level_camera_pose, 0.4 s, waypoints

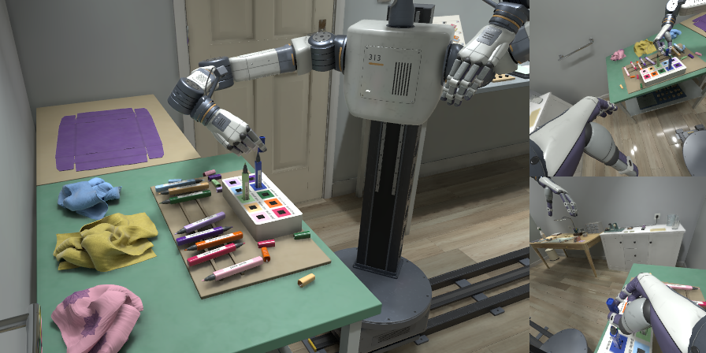R -14 471 1110, 64 71 30, 46 -5 -89, 4, tips 16 32 125, 16 59 126, 6 44 67, -10 41 59, -21 41 54. L 434 294 1011, 0 98 21, 79 -12 59, 96, tips 15 12 123, 21 -106 124, 4 -106 125, -13 -107 122, -28 -104 102. Base. Camera 1456, 0 45 89, 100 0 0
R497618527564571530546495411004t500500500i500500500m500500500r500500500l500500500 L608573503500598521579488559096t500500500i500500500m500500500r500500500l500500500 B500500500

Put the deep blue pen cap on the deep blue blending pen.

R494619533572561531540500408000t501506499i501493498m500500501
